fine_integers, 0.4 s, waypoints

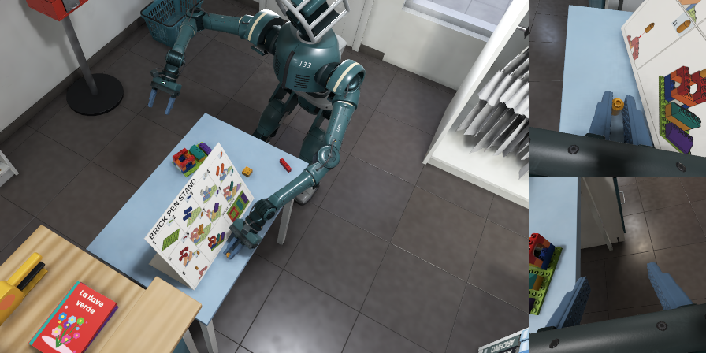R 554 -329 116, 69 18 -70, 26 -97 0, 72. L 787 298 22, 81 -6 -58, -8 -100 0, 15. Base. Camera 1188 724 1447, -43 -33 -84, -66 75 5
55382,-32898,11616,-27830,-3644,-11718,7242,78749,29799,2233,27584,-1050,14301,1450,0,0,0

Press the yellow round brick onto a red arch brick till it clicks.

55383,-32914,11636,-27829,-3644,-11719,7241,78687,29798,3463,27581,-1051,14312,819,12,-8,-2
